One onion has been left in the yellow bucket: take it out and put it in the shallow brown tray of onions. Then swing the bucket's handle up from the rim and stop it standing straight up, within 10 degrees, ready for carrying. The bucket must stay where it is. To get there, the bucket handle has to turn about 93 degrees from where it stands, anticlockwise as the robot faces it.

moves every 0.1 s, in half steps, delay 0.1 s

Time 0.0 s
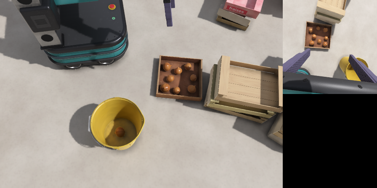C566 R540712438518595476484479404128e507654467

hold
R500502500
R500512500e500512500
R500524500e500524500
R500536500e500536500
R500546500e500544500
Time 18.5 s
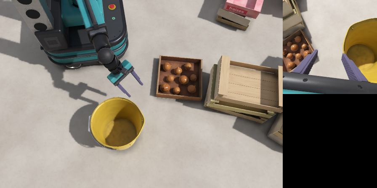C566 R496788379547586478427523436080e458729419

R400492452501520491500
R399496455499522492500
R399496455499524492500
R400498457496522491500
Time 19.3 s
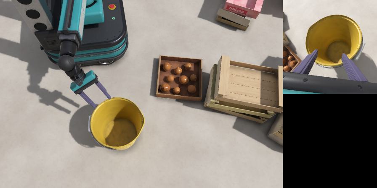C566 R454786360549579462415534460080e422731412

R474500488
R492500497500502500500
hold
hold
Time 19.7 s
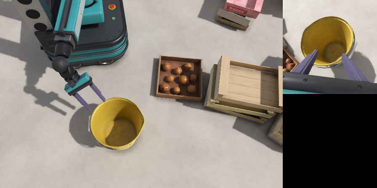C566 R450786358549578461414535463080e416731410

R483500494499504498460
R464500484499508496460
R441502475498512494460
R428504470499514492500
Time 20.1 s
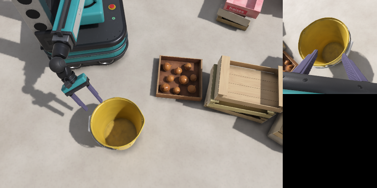C566 R444786356549577458413536466080e414732410

R417518463498520488500
R417536461496524484460
R432560468499524481460
R452576475500524478460
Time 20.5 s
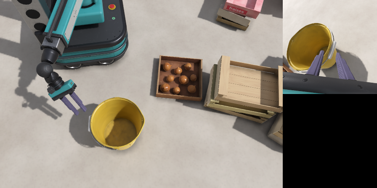C566 R427792348550571450414545478040e400738408

R475586484501524476500
R496586489501522476500
R516574485504516481500
R531554482504510488500
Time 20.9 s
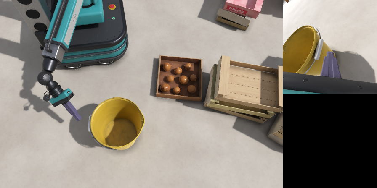C566 R424810344553562442421560492000e392758408

R541532478502506493500
R545516477
R541498478
R530482484
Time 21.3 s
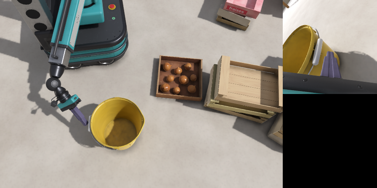C566 R432816340554560441423564496000e398766405

R514470491500498504500
R503464497497496508500
R500454500494494513500
R501448502493492520500
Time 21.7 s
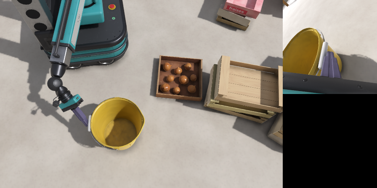C566 R435809338552562441421561494000e402761403

R504440500490488525500
R509436501489486528500
R517436500490486530500
R523438500489484532500
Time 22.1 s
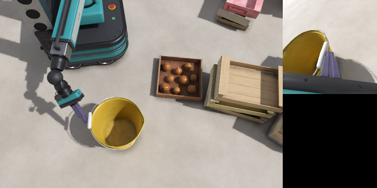C566 R437795338543568441411541481000e409744404

R529442502489484532500
R535444502490484530500
R541450501490482530500
R546456502491482531500
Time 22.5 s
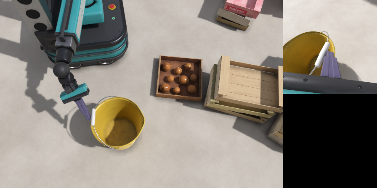C566 R442784338535572440407520470000e417734405

R550462502492482531500
R555466503492482531500
R555472503494482530500
R555478503495482527500
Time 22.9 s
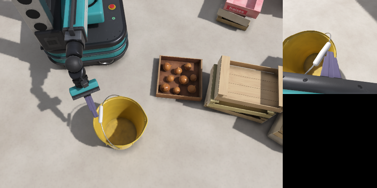C566 R454775339524576439411493456000e434723406

R549484500497486525500
R544490503497488520500
R535494502498490516500
R530498501499490513500
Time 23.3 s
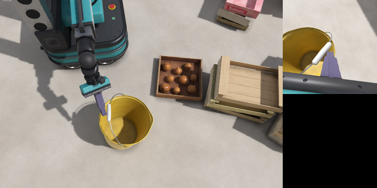C566 R463771339518577439417479449000e444720406

R526500501500492511500
R520500501499494509500
R517500500500496506500
R513500499500496506500
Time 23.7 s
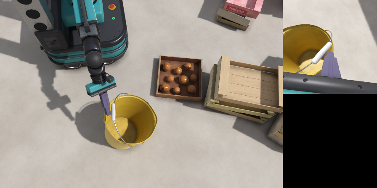C566 R467771340515578439421472445000e450719406

R494496500
R474492499
R459490499
R454488496
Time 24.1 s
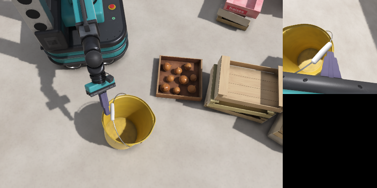C566 R465770339514578439423470444000e450718406

R458490497
R468494499
R483496500
hold
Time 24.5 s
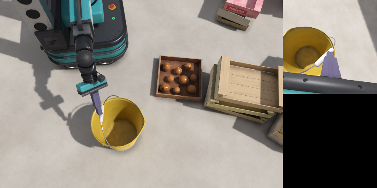C566 R457768339514578439423470444000e443716406

hold
R500500500
hold
hold
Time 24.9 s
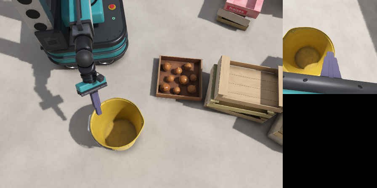C566 R456768339514578439423470444000e442716406

hold
hold
hold
hold
R491504504502502495500
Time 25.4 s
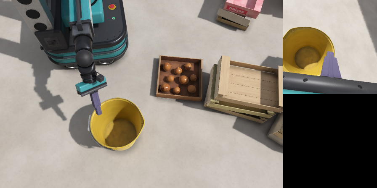C566 R456768339514578439423470444000e442716406

R479510506504504488500
R465516509506508483500
R456520513509510477500
R448524516511512472500
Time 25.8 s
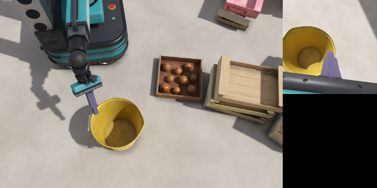C566 R451770340519579441418480447000e436718406

R444526515511512468500
R440528517513512467500
R438532517513512467500
R442538516511514468500
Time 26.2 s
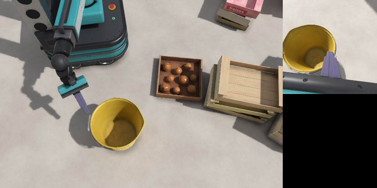C566 R439776344533578446412505454000e419723407

R444546515511514468500
R449556513509516469500
R455566511508518471500
R464578507506520472500
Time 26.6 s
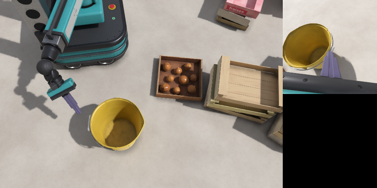C566 R427787347545572447411530465000e402734408

R475586503505522473500
R489590500503524475500
R500588496504524477500
R517576487504520481500
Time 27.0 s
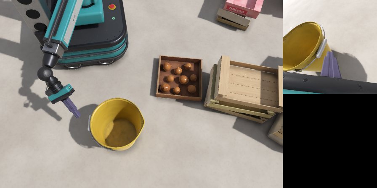C566 R423805347550564442415549481000e394753411

R531558480503514486500
R541538474502508493500
R545520472
R538500475
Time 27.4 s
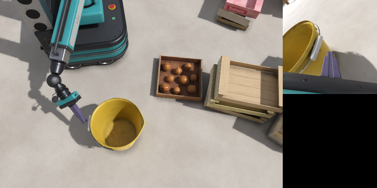C566 R430817343550560438418557489000e398766410

R529484480
R515472490499500503500
R505464496498498507500
R498456501495494515500
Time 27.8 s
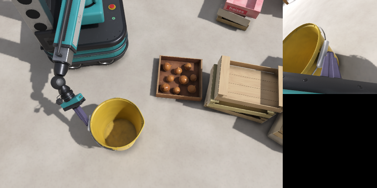C566 R435813339549561438417555489000e404764406

R498450501493490520500
R503444501490486525500
R506438500490486530500
R515436499491484531500
